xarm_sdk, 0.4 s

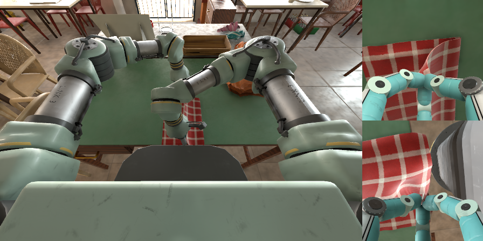R 306 -7 910, 0 -19 -98, -77 63 -12, 0, tips 0 -9 143, 5 5 142, -5 3 142. L 587 -12 910, 0 -19 -98, 43 -89 17, 0, tips 0 8 142, 7 0 141, -8 -2 142. Base. Head 0 58. Camera 96 0 1388, 53 0 -85, 0 -100 0
right.set_servo_cartesian([305.7, -6.5, 910.0, -172.9, -8.4, -130.3])
right.set_gripper_position(0)
right.move_thumb(0.0, -9.4, 143.2)
right.move_index(4.9, 5.1, 142.3)
right.move_middle(-5.3, 3.3, 142.0)
left.set_servo_cartesian([587.1, -11.5, 909.5, 170.2, 4.5, 25.0])
left.set_gripper_position(0)
left.move_thumb(0.0, 7.9, 141.9)
left.move_index(6.7, -0.3, 140.8)
left.move_middle(-8.1, -1.6, 141.6)
base.move(0.0, 0.0, 0.0)
head.move(0.0, 58.0)

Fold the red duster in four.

right.set_servo_cartesian([307.8, 36.3, 877.1, -168.0, -13.9, -131.3])
right.set_gripper_position(149)
right.move_thumb(0.0, 12.7, 127.6)
right.move_index(-21.1, -12.0, 117.9)
right.move_middle(20.6, -12.0, 118.6)
left.set_servo_cartesian([590.9, 26.9, 877.6, 163.3, 7.3, 24.1])
left.set_gripper_position(134)
left.move_thumb(0.0, -11.5, 128.3)
left.move_index(-19.8, 11.4, 119.1)
left.move_middle(19.9, 11.4, 119.1)
head.move(-0.2, 57.9)
